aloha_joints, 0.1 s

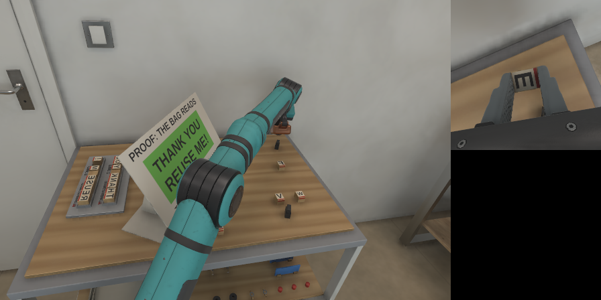R joints 32 47 43 15 63 149, 1032 -558 91, 50 -5 -87, -8 -100 1, 29. Camera 47 -225 631, 82 -11 -56, -9 -99 5
[0.566, 0.821, 0.757, 0.257, 1.096, 2.594, 0.26]

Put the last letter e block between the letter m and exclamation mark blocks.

[0.539, 0.764, 0.829, 0.390, 1.197, 2.248, 0.18]
